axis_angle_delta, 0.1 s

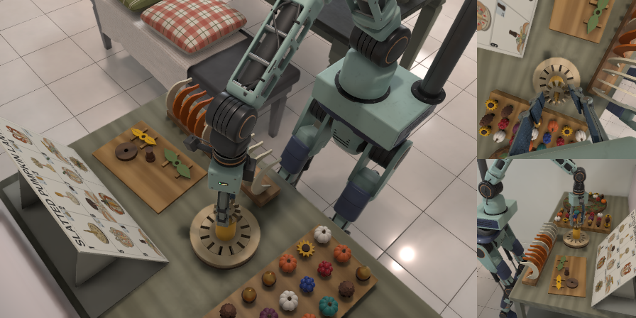R 543 26 146, 0 0 -100, -82 -57 0, 58. Base. Camera 888 368 939, -45 -42 -79, -73 68 6

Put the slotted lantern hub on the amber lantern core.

position: 0.0 0.0 -0.4; gripper: 4.9
base: 0.0 0.0 0.0
